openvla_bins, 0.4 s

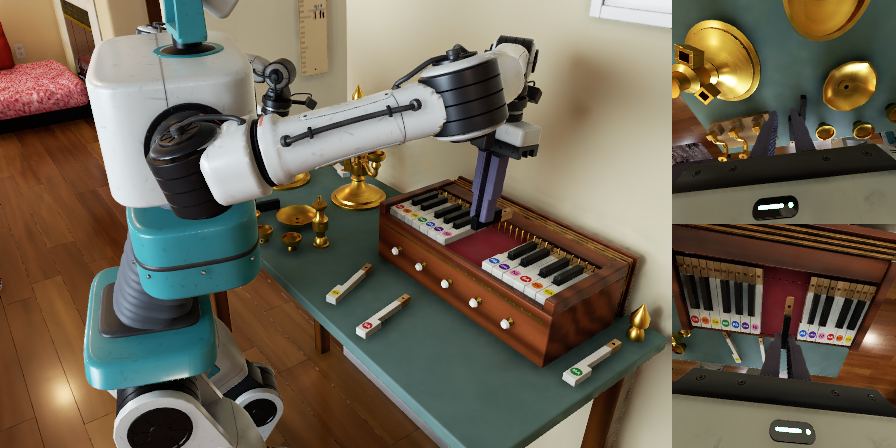R 251 -20 990, -7 90 43, 56 39 -73, 11. L -170 -116 1429, -17 87 46, 48 48 -73, 24. Base. Camera 658, -2 -87 -48

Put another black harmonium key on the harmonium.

161 140 130 127 130 129 1 128 128 128 128 128 128 47 128 128 128
